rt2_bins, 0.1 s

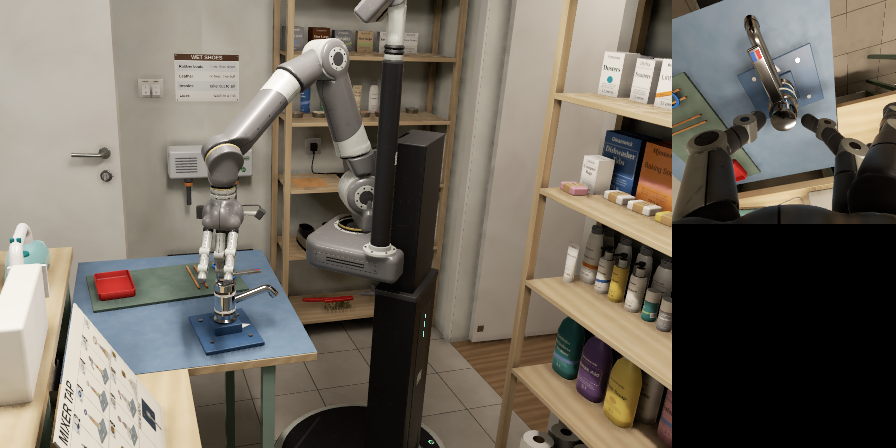R 266 401 195, -1 1 -100, -40 92 2, 48, tips 0 -37 176, 30 125 157, 0 34 178, -30 125 157. Base. Camera -563 1661 834, 37 -87 -33, -91 -40 5

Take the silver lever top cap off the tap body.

0 128 128 128 128 128 128 182 128 131 128 128 128 128 128 125 128 128 128 128 128 128 128
